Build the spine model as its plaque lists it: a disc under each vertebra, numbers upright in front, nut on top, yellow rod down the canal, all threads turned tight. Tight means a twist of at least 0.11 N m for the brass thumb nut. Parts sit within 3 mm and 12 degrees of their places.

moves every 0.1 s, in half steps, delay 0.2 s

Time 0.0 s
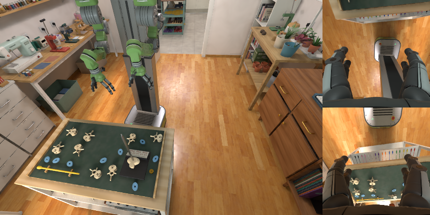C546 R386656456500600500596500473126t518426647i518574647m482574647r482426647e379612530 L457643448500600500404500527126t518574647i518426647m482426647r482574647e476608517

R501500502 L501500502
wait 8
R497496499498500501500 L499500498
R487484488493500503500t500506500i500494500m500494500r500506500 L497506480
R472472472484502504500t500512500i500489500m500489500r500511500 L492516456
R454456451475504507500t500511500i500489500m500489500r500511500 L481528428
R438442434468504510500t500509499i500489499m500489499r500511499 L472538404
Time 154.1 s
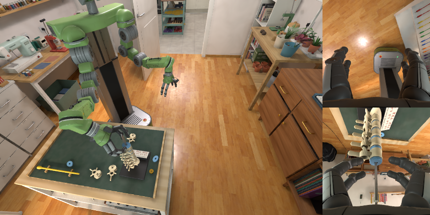C546 R443646340564577500499500600054t518465634i518535635m482534635r482465635e384629409 L504690489500600500436500423126t518574647i518426647m482426647r482574647e446644537

R419534501502534499500
R417550502502546499500
R426562502501556502500t500499501
R445570502501560502500
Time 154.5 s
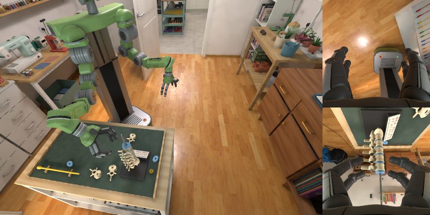C546 R425654339563576485524500597054t518465635i518535635m482535635r482465635e375640418 L504690489500600500436500423126t518574647i518426647m482426647r482574647e446644537

R466576496500562500500
R486584490500562500500
R497588486499560503500
R502592482499560503500
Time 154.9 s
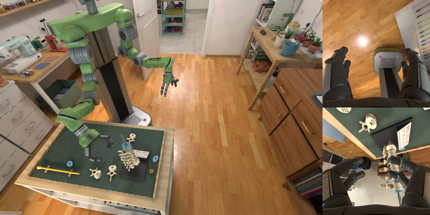C546 R416670337549577459565499576055t518464636i518535635m482535635r482465635e374655432 L504690489500600500436500423126t518574647i518426647m482426647r482574647e447644537

R506594481500556500500
R508592482498550501500
R508582488498538501500
R507560495498520501500
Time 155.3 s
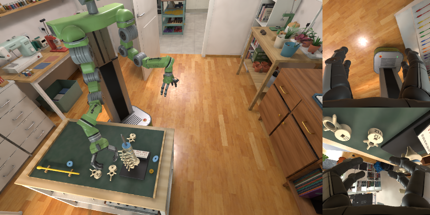C546 R416691332527577443590500543055t518464636i518535635m482535635r482465635e377663440 L504690489500600500436500423126t518574647i518426647m482426647r482574647e447644537

R502536499
R501514502500502500500
hold
hold
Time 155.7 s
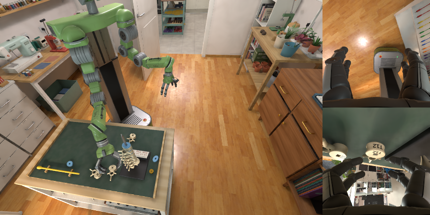C546 R416700331522577440594500534055t518464636i518535635m482535635r482465635e378665441 L504690489500600500436500423126t518574647i518426647m482426647r482574647e447644537

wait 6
R498498501
hold
R500498500
hold
hold
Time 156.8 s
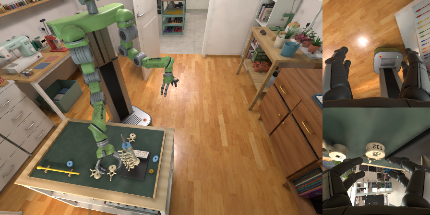C546 R417700331522577440594500534055t518464636i518535635m482535635r482465635e378665441 L504690489500600500436500423126t518574647i518426647m482426647r482574647e447644537

R498514501t500502497i500497496m500497496r500503496
R497526499t500509495i500492496m500492496r500508496
R500524500t500508498i500499500m500498500r500502500
R499516503t500502500i500497500m500497500r500503500
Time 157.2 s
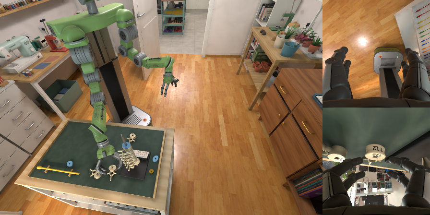C546 R416704331522577440594500534045t518469632i518531632m482531632r482469632e378665441 L504690489500600500436500423126t518574647i518426647m482426647r482574647e447644537

R499506503t500496501i500501499m500500499r500500499
Rt500501498i500494497m500494497r500506497
Rt500504499i500496499m500497499r500503499
Rt500503497i500497498m500497498r500503498
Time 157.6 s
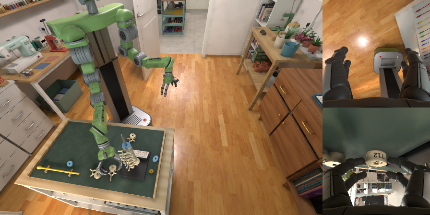C546 R416706331522577440594500534045t518469633i518530632m482529631r482471631e378666441 L504690489500600500436500423126t518574647i518426647m482426647r482574647e447644537

Rt500503497i500495497m500495497r500505497
Ri500494497r500504498
Rt500505499i500493498m500495499r500506499
hold
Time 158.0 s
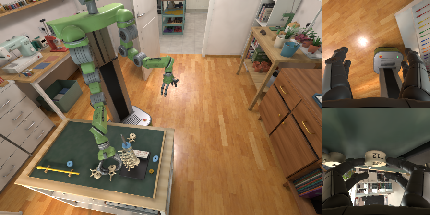C546 R416706331522577440594500534039t518472630i518527630m482524629r482476629e378666441 L504690489500600500436500423126t518574647i518426647m482426647r482574647e447644537

R501494502t500505500m500497500
R501482502t500505499i500493498
R498464501i500492498
R492442501
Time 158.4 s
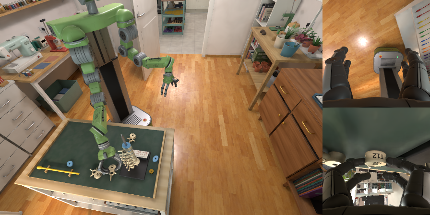C546 R417704331522577440594500534038t518473631i518527630m482521629r482480629e378665441 L504690489500600500436500423126t518574647i518426647m482426647r482574647e447644537

R486422503
R487400505
R489382506500502500500
R497376510
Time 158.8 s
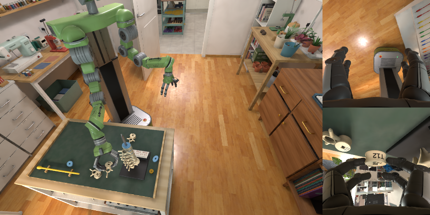C546 R414685331522577440594500534038t518473631i518527631m482520628r482480629e378662439 L504690489500600500436500423126t518574647i518426647m482426647r482574647e447644537

R505374513
R516376515
R525376516500502500500
R532378518
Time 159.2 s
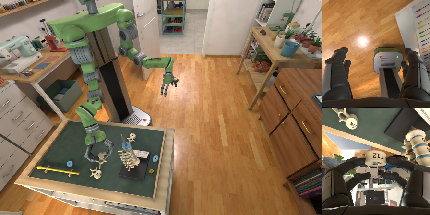C546 R415662333521577439594500533038t518473631i518527631m482520628r482480629e381653434 L504690489500600500436500423126t518574647i518426647m482426647r482574647e447644537

R539382519
R546386519502502499500
R556388517
R565396514500502500500
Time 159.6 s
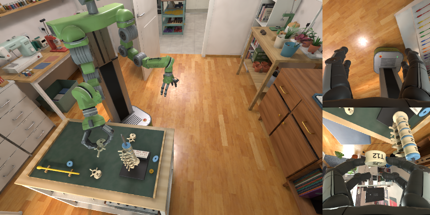C546 R424636337520577439595500532038t518473631i518527631m482520628r482480629e388639428 L504690489500600500436500423126t518574647i518426647m482426647r482574647e447644537

R574408510500502500500
R575432501500502500500
R572460492500502500500
R557486487498502501500
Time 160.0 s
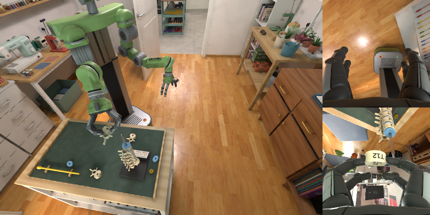C546 R439617338519577439595500530038t518473631i518527631m482520628r482480629e399622423 L504690489500600500436500423126t518574647i518426647m482426647r482574647e446644537

R539500485497502499500
R518504491
hold
hold
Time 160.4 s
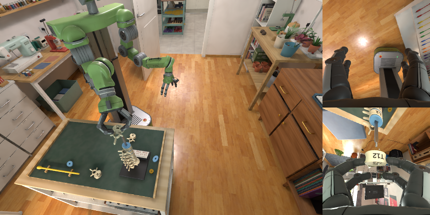C546 R449616335518577439596500528038t518473631i518527631m482520628r482480629e404618421 L504690489500600500436500423126t518574647i518426647m482426647r482574647e446644537

hold
hold
hold
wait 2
R499498503
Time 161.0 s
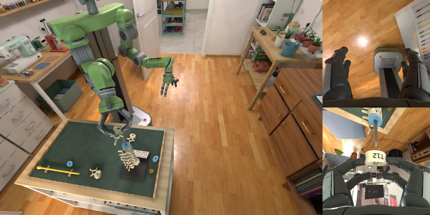C546 R449616335518577439596500528038t518473631i518527631m482520628r482480629e404618421 L504690489500600500436500423126t518574647i518426647m482426647r482574647e446644537

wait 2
R497504503497506499500
R497510503493512498500
R498514505491514499500
R498514505493514498500
R498520505495510498500
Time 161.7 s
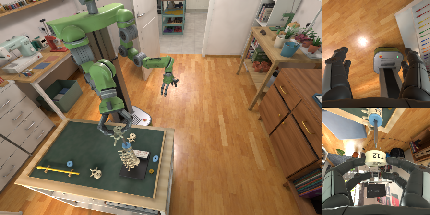C546 R448617335515575435597500523038t518473631i518527631m482520628r482480629e405622423 L504690489500600500436500423126t518574647i518426647m482426647r482574647e446644537

R499524503
R498530501
R498532501
R497536503
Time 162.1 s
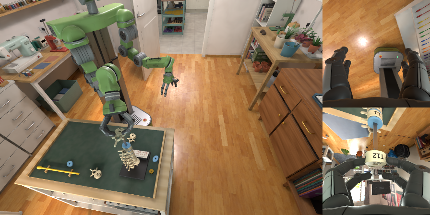C546 R448622335512572432599499517038t518473631i518527631m482520628r482480629e404627425 L504690489500600500436500423126t518574647i518426647m482426647r482574647e446644537

R498544505
R499556503
R499564503
R497556503
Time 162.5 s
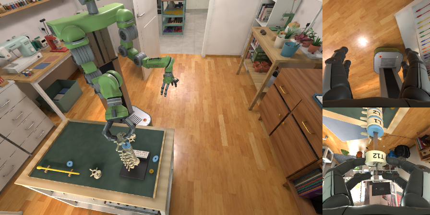C546 R448632335512572432599499517038t518473631i518527631m482520628r482480629e403633428 L504690489500600500436500423126t518574647i518426647m482426647r482574647e446644537

R497540503
R499522503
hold
hold
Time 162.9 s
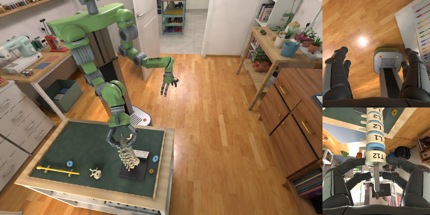C546 R448643335512573432599500517038t518473631i518527631m482520628r482480629e401639430 L504690489500600500436500423126t518574647i518426647m482426647r482574647e446644537

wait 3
R500494504
hold
Rt500504499i500491496
hold
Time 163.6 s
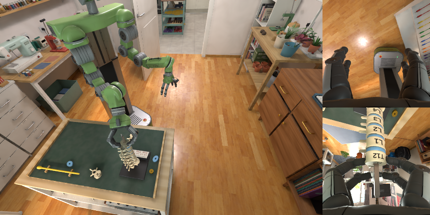C546 R448643335512573432599500517038t518473631i518527631m482520628r482480629e401639430 L504690489500600500436500423126t518574647i518426647m482426647r482574647e446644537

hold
R497498503t500502499i500496498
R497500503t500500499i500500501
Rt500499499i500501500m500501500r500499500
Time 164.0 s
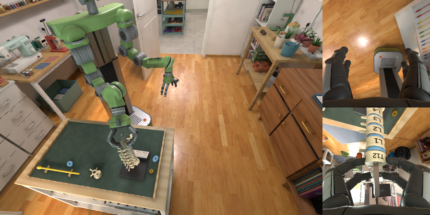C546 R448643335512572432598499517038t518473631i518527631m482520628r482480629e401639430 L504690489500600500436500423126t518574647i518426647m482426647r482574647e446644537

Rt500498500i500502500m500502500r500498500
Rt500498500i500502499m500503500r500497500
Rt500497500i500503500m500504500r500496500
Rt500496500i500505503m500509501r500491501
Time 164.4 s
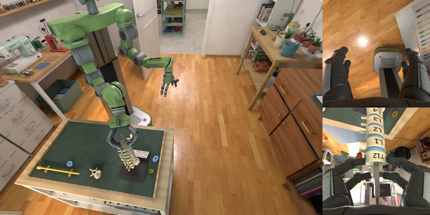C546 R448643335512573432598499517043t518471631i518530631m482522629r482478629e401639430 L504690489500600500436500423126t518574647i518426647m482426647r482574647e446644537

Rt500497500i500503501
Rt500499500i500500499m500507502r500493502
hold
hold
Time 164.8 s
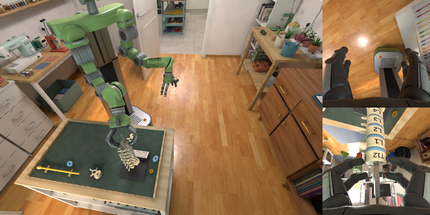C546 R448643335512573432598500517049t518467631i518532632m482530630r482470630e401639430 L504690489500600500436500423126t518574647i518426647m482426647r482574647e446644537

R500500500r500499500
hold
hold
hold
R494496524
